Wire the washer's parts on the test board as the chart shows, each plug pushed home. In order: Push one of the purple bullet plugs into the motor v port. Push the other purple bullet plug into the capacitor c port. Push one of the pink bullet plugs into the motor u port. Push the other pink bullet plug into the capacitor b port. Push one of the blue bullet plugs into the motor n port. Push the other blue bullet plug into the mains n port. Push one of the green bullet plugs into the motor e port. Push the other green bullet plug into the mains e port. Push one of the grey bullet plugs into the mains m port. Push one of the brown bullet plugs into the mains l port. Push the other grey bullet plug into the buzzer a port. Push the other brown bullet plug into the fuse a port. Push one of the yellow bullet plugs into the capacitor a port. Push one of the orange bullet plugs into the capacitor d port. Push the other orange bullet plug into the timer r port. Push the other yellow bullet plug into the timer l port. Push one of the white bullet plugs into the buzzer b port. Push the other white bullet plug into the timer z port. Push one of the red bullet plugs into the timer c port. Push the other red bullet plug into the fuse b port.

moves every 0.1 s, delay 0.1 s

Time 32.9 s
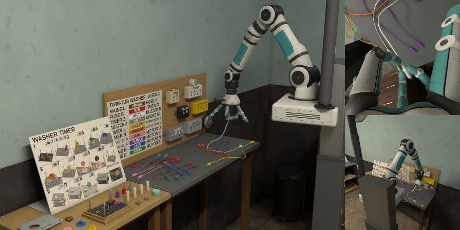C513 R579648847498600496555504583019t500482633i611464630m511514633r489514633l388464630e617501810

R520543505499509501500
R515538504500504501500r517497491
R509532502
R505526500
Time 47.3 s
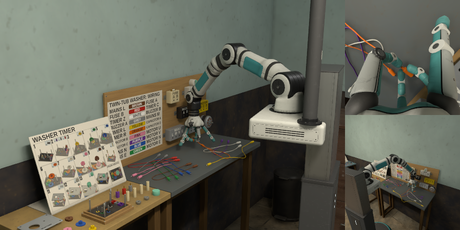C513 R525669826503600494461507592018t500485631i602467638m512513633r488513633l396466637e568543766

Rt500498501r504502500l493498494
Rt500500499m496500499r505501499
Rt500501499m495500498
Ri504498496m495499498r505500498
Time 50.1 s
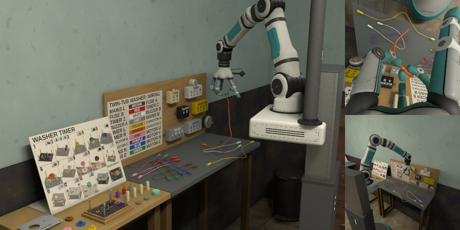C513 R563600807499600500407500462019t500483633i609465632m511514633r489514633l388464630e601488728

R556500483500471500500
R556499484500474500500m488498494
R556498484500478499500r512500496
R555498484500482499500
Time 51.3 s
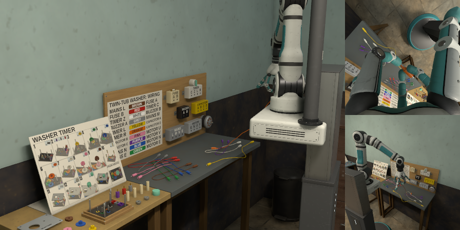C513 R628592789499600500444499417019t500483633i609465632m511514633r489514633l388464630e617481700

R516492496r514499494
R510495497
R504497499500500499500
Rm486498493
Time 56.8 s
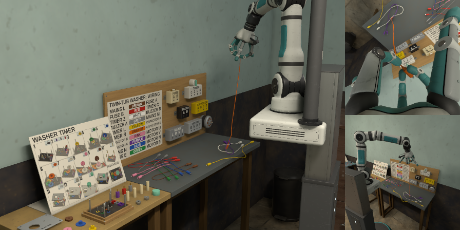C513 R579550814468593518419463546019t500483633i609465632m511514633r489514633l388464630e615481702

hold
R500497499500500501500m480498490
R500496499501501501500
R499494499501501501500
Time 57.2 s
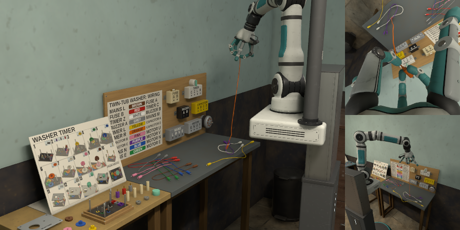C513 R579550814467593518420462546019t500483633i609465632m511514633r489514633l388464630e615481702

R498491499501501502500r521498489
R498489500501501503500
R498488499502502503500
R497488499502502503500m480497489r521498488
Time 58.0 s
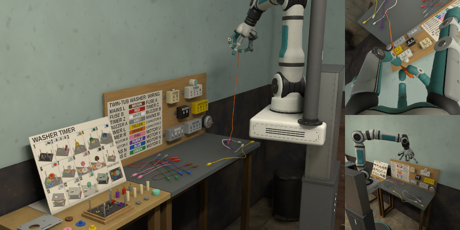C513 R576542813462590524424455548019t500483633i609465632m511514633r489514633l388464630e616481698

R499495500
R499497500501500501500
R500499500m479497489
R501500500500500500500
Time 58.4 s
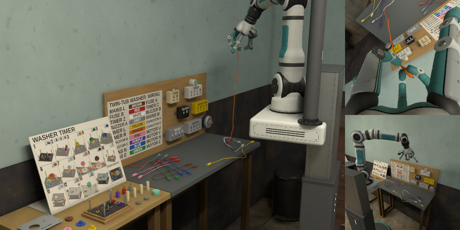C513 R576539813460588526426453548019t500483633i609465632m511514633r489514633l388464630e616481697

Rr522498488
hold
hold
hold
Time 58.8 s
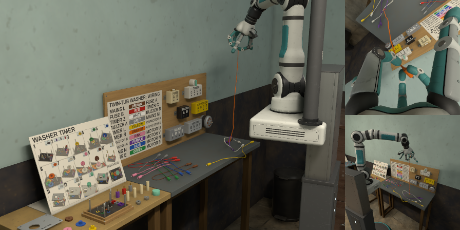C513 R576540813461588525426453548019t500483633i609465632m511514633r489514633l388464630e616481697

R504513497498500497500r522498487
R509527493496499494500m479497488
R517532486493498490500
R525532480492497487500
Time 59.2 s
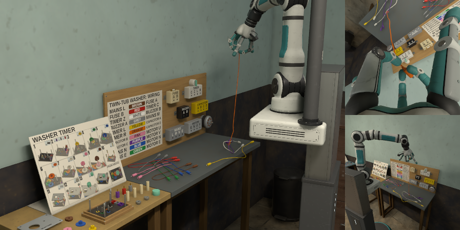C513 R578546812464591523424458549019t500483633i609465632m511514633r489514633l388464630e616481697

R531529474492496486500
R533527469492495486500
R530529467492495487500
R524532467493495488500
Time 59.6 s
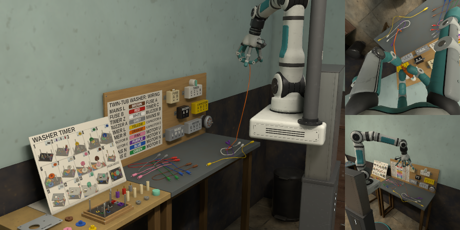C513 R592561799484598509414482547019t500483633i609465632m511514633r489514633l388464630e617481694

R513534471495496490500m478497488
R501535475496496492500
R486538480497496493500r523498487
R475541484498496495500
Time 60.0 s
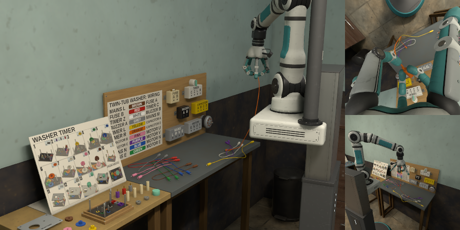C513 R597574788496600502410496543019t500483633i609465632m511514633r489514633l388464630e617481691

R466542488498496496500
R461541492498497498500
R458539496499498499500
R456538499500498499500
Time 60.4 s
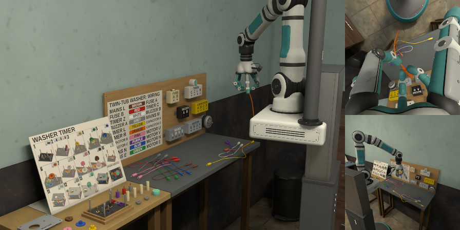C513 R581594782503600498407504537019t500483633i609465632m511514633r489514633l388464629e613481703

R456538501500498499500
R456538504
R456537506500499501500r523498486
R455537507500499501500
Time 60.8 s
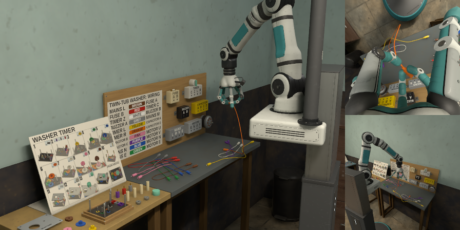C513 R565609782506600498407506535019t500483633i609465632m511514633r489514633l388464629e604484715

R456537508
R457538509500500500500
R458538510
R458539511500500501500m477497488r524497486
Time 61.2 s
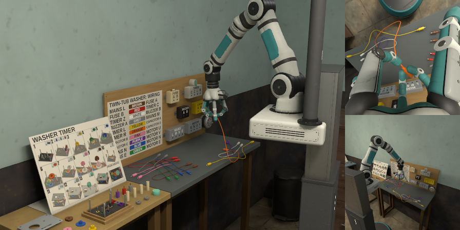C513 R543628785507600498406508534019t500483633i609465632m511514633r489514633l388464629e584496733

R460539512
R462541512500500501500
R465544512
R469546511
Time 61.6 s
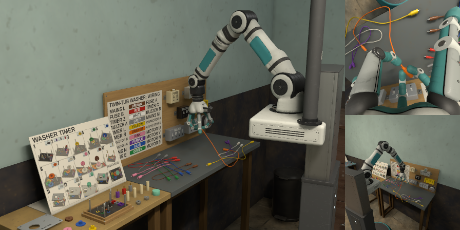C513 R527644789508600497406508534019t500483633i609465632m511514633r489514633l388464629e572507741

R476548510
R483547508
R491542505
R496534503
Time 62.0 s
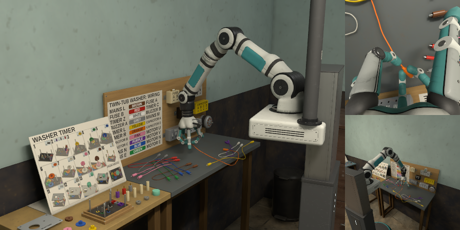C513 R516665793508600497406508534019t500483633i609465632m511514633r489514633l388464629e560525749

R499525502m477496487
R501517501
R501511500r524497485
R501508500
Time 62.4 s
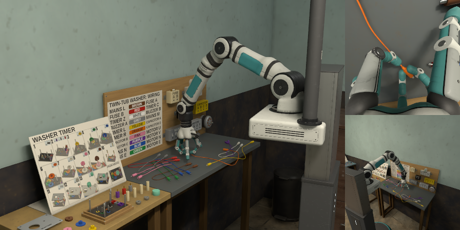C513 R515678794507600497406507534019t500483633i609465632m511514633r489514633l388464629e557536752

R501505500
R501502500t500498499m478498487r523498485
R501501500t500494499m480501488r521502486
Rt500490500m482505489r519506487
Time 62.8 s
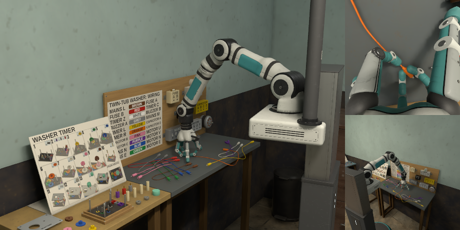C513 R515680794507600497406507534019t500482632i609465632m511514632r489514632l388464629e556537753

Rt500486500m485509490r516510488
Rt500485501m487510492r514511490
Rt500494501m488508493r513509491
Rt500501501m490505495r514507493
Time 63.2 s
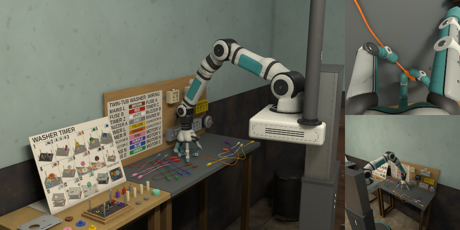C513 R515681794507600497406507534041t500468632i609465632m511524629r489524629l388464629e556537753

R501497499r513504494
R502496499m491500497r512502495
R504496498t500501500m491499498r511500496
R506494498m498496502r501498501
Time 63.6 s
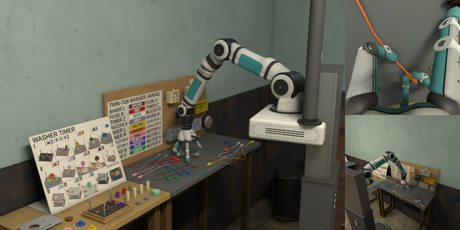C513 R515680794507600497406507534048t500469633i609465632m512530629r489530629l388464629e557536753

R506485498t500504500m502493503r494496503
R505476499t500501499i503499497m505494501r494494501l501500501
R503472499t500502498i500500499m503495499r497494500l505501504
R501473499t500505497i497501503m499494498r502493499l506502505
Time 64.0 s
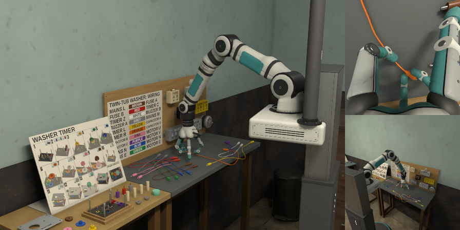C513 R517672793506600498406507534043t500471632i609465632m516524632r484526631l388464630e560528751

R500483499i495502504l506502505
Rt500500502i506498494m500500502r499500502l496499496
R501499500i506498495r498501502l494498495
Ri507497494
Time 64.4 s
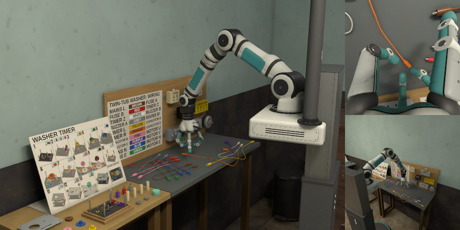C513 R517667793506600497406507534034t500475631i606466635m514520631r485521631l393465634e561526750

hold
hold
R512496507500506500500
R523493515500512500500
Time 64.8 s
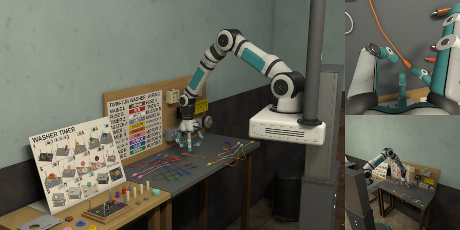C513 R518667793507600497407507535038t500473633i612463630m516522633r484522632l387463629e562525750

R533493522500517500500
R538495525500520500500
R541496528500522500500
R542497528500523499500
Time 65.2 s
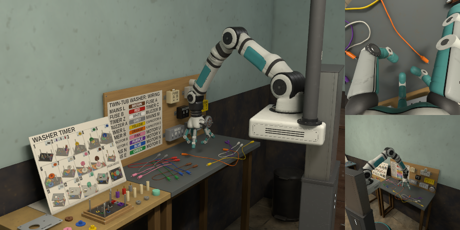C513 R532664803505600496419507559038t500473633i612463630m516522633r484522632l387463629e571523756

R543498528500523499500
R542499528501522500500
R542499528501522500500
R542499528500523500500
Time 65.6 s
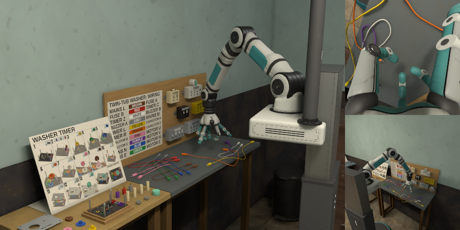C513 R548664814504600494441507580038t500473633i612463630m516522633r484522632l387463629e579523761

R542499528500523500500
R542500527500522499500
R542501527501522499500
R541502527501522500500
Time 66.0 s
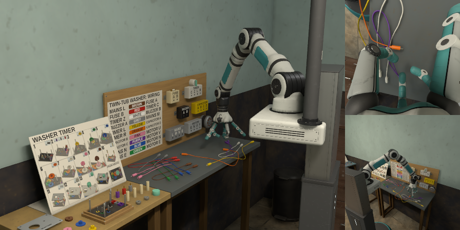C513 R568664829502600492475508597038t500473633i612463630m516522633r484522632l387463629e592526770

R539503526500521500500
R536505522500519500500
R528506518501515500500
R521507513501511499500
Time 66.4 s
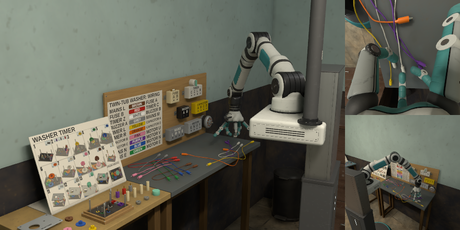C513 R583666839500600492503508600038t500473633i612463630m516522633r484522632l387463629e599530774

R511504506501506499500
R503501501500502500500
hold
hold
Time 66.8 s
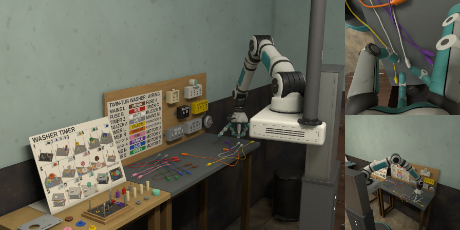C513 R588668843499600492514508599038t500473633i612463630m516522633r484522632l387463629e602534776

hold
hold
hold
R500498498
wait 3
R501508499501500500500
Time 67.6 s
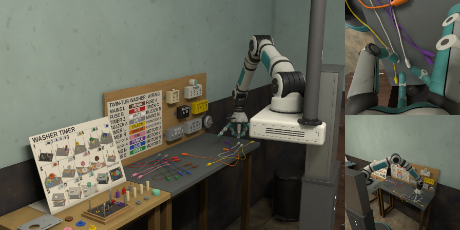C513 R588668842499600492513508599038t500473633i612463630m516522633r484522632l387463629e602533776

R501517500
R500521499
R500520499500499500500
R500516499
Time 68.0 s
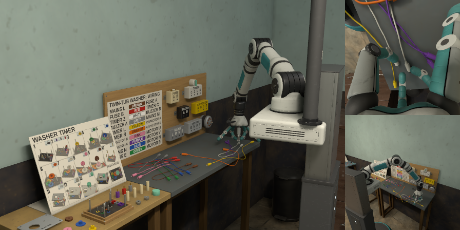C513 R588674843499600493513507599038t500473633i612463630m516522633r484522632l387463629e601538778

R501510499
R501506499
R501503499
R500501499
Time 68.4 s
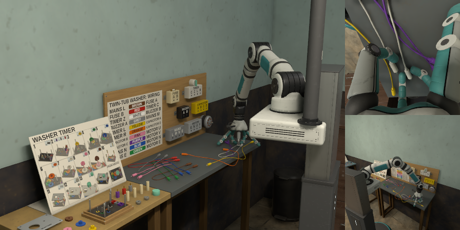C513 R588680843499600493513507599038t500473633i612463630m516522633r484522632l387463629e601542779

R500500498
Rt500504500m498497500r502498500
Rt500506500m496494500r504495500
Rm498496500r506492500
Rt500505500m497496501r503496501
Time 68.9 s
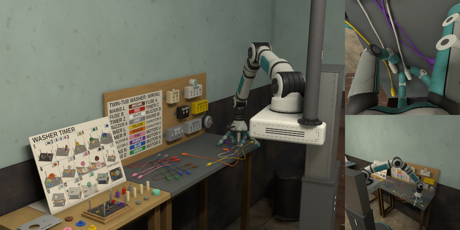C513 R588680843499600493513507599032t500476633i612463630m514519632r485520632l387463629e601542779

Rt500504500m500501500r503496500
Rt500500499m499500500r501500500
Rt500500498i500501500m498499498r502499498l502501502
Rt500502497i497501503m497497497r503497497l505502505
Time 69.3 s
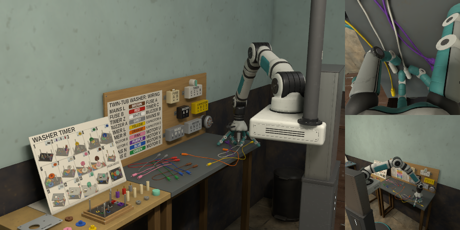C513 R588680843499600493513507599024t500481633i612463630m514517632r488515633l387463629e601542779

Rt500504497i494502506m496496497r504497497l506502505
Ri493502506l506502505
Rt500502500i493502505r504498498l506502505
Ri494502505r504498498l506502505
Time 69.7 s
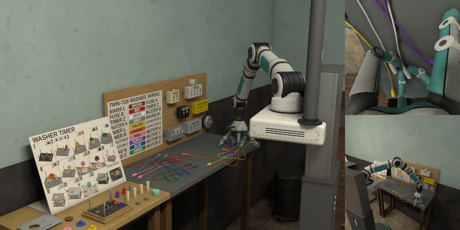C513 R588681843499600493513507599020t500484629i606465635m513514631r488514631l393465634e601543779

Rt500501500i494502504r504498498l506502505
Ri494502504m496498499r504498499l505502504
Rt500501500l502501502
Rt500501500i494502504r504498498
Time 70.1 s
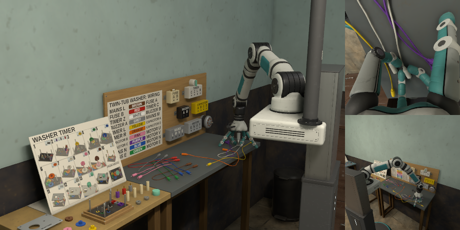C513 R588680843499600493512507599018t500485629i603466637m513513631r488513631l399468640e601542779

Rt500501500i494502504r504498498
Rt500502500i494502504m495498499r504497498
R501499499l499499499
R501497499i494502504m495498498r505498498
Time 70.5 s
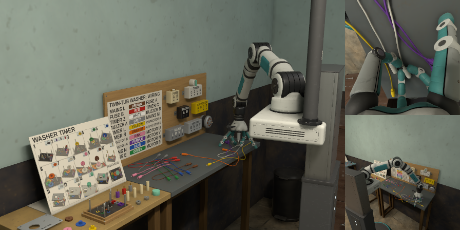C513 R588680843499600493512507599016t500486630i602466638m513512631r488512632l402468641e601542779

R501492499t500496503i508498493m497502501r502503501l488496490
R501487499t500495504i511497491l486496489
R500482499t500495504i513496489m496503501r503504501
R500478499t500499501i507498494l493498494
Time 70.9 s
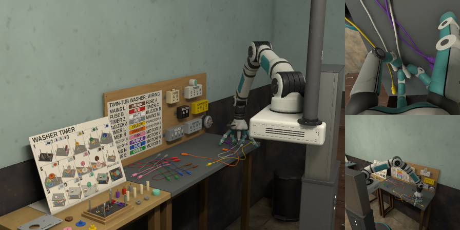C513 R588677843499600493513507599020t500483633i609465633m512513633r487513633l395466636e601539778

R500478499i503499498r504502499
R500482499t500501499m495501499r505501499l496498497
R500488499t500501499r505500498
R500494499m495500498r506499498l496498496
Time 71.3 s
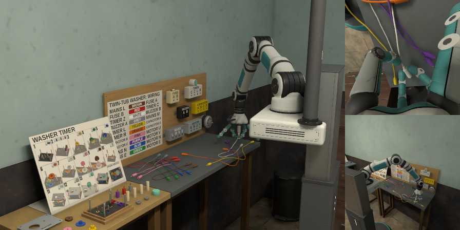C513 R588669843499600493513507599022t500482633i613463629m512515634r488516634l391465633e602534776

Rr506499497l497499497
Rm494499497r506498497
Rr507498497
Rr507498497
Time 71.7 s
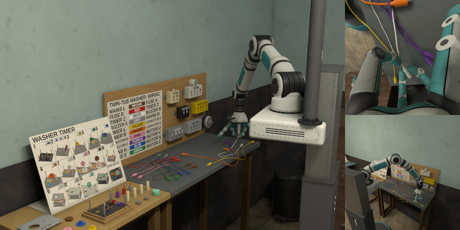C513 R588668843499600493513507599021t500483633i612464630m512515634r488516634l388463630e602534776

Rr507498496
Rm493499497r507497496
R495497501501498500500r508497496
R485495505501493501500m493498496r508497496
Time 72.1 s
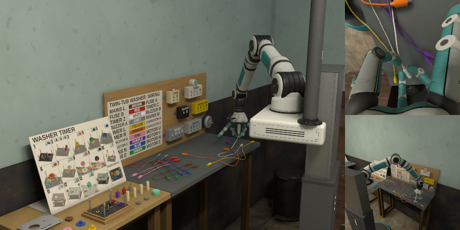C513 R588668843499600493513507599021t500483633i612464630m512515634r488515634l388463629e602534776

R474493508500487501500m492498496
R466494508500482500500
R461496505500478500500r508497495
R459499501500476500500m491499496
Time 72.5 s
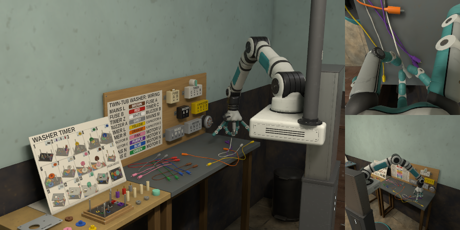C513 R578666846500600493494507600020t500483633i612464630m512514633r489514633l388463629e596536776

R460501497500475500500r509497495
R461503493501474500500
R463505489501475501500
R466508487500477501500m490499496
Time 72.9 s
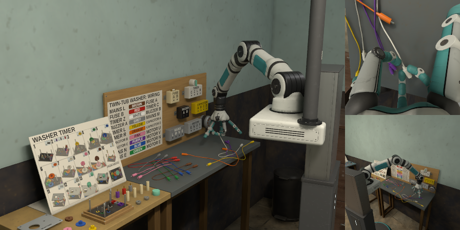C513 R558667845503600494454507588020t500483633i612464630m512514633r489514633l388463629e585541774

R474512488500481500500r510497495
R483516489500486500500
R492517492500492500500
R497516497m489499496
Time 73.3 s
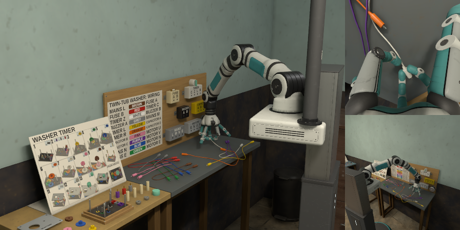C513 R548673841504600495434507574019t500483633i612464630m511514633r489514633l388463629e580545773

R500514499t500501500r511497495
R501510499
R501506499
R500503499t500501499
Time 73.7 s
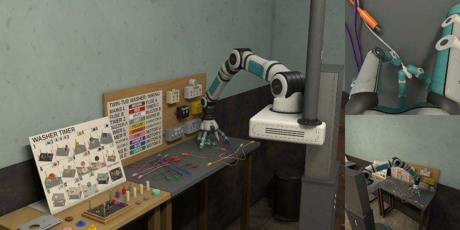C513 R547679840505600495432507573019t500483633i612464630m511514633r489514633l387463629e579550774

Rt500497499m490502495r509500494
Rt500493499m493505495r507503494
R501500499t500488500m495509496r504507495
Rt500485500m499513497r501511496
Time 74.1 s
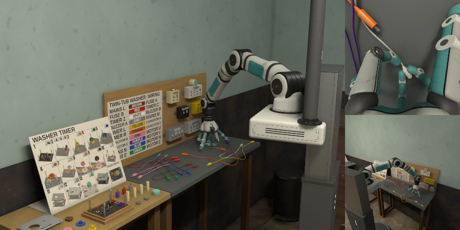C513 R547680840505600495432507573025t500478632i612464630m512516631r488516631l386463628e578550774

Rt500488500m500512498r500510498l502501502
Rt500497500m500509498r500507498
R500499499t500502501m501505500r501505500l502502503
R500497499m502502501
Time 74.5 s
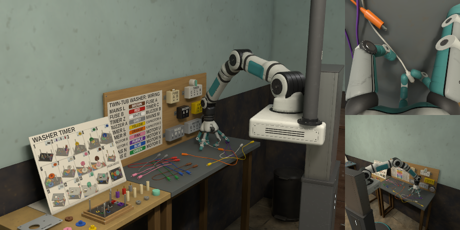C513 R547680840505600495432507573048t500467632i612464630m513529629r487528629l386463628e578550774

R500494499r500502501l503502503
R501490499m502499502r499500502
R501486499t500503499m504497502r497494502l501500500
R501482499t500500499m503495502r495495502l499499499
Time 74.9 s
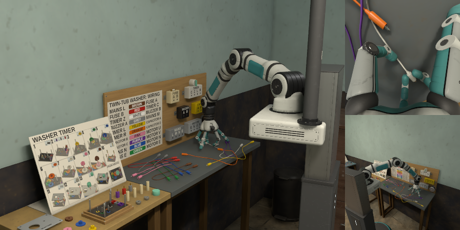C513 R547678840505600495432507573049t500469633i612464630m515530631r487530630l389465631e579549774

R501478499t500502499i499500500m501494500r497495500l501500501
R500473500t500501501i501500499m499496501r499497501l499499499
R500478499t500499501m500499500r499499500
R500489498t500500499i502499498m499499499r501498499l501500501
